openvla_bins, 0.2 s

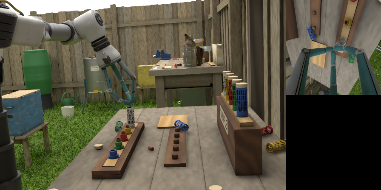R -41 20 1166, 45 87 22, -81 29 52, 4, tips 0 -7 200, 8 5 200, -8 5 200. Base. Camera 1119, -7 -99 -16

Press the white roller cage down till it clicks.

128 126 130 127 151 169 0 128 130 128 125 126 128 131 126 128 128 128 128
